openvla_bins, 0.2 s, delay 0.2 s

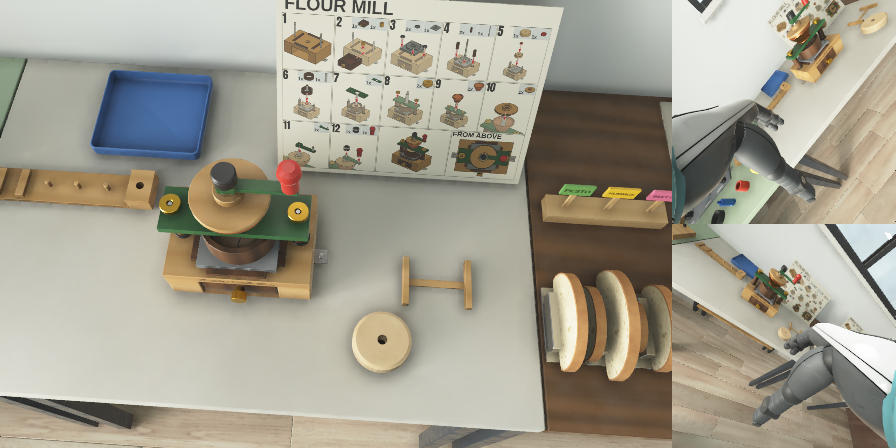R -119 430 465, -2 42 91, 29 -87 40, 96, tips 15 -12 123, 21 106 124, 4 106 125. L -508 266 627, -2 42 91, -29 87 -40, 96, tips 15 12 123, 21 -106 124, 4 -106 125. Base. Camera 918, 2 -42 -91

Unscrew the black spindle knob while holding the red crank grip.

128 125 120 128 128 128 255 128 128 128 128 128 128 128 128 128 128 124 120 128 128 128 255 128 128 128 128 128 128 128 128 128 128 128 128
